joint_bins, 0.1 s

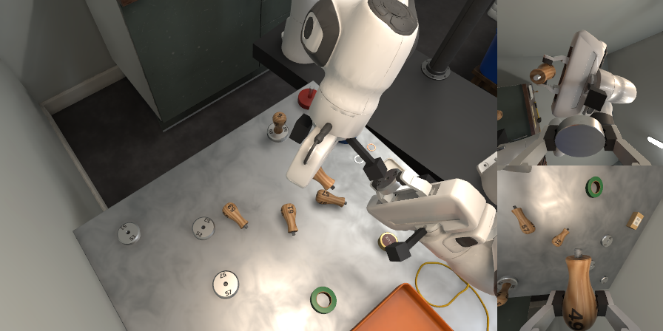R joints 27 6 14 121 -24 39 -45, 539 24 241, 37 1 -93, 91 21 36, 33. L joints -6 8 7 152 111 109 110, 470 143 255, 20 -88 44, -8 43 90, 48. Camera 823 163 796, -33 -34 -88, -71 70 0

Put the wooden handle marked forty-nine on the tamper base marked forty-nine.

130 118 130 132 123 129 124 0 128 128 128 128 128 128 128 121
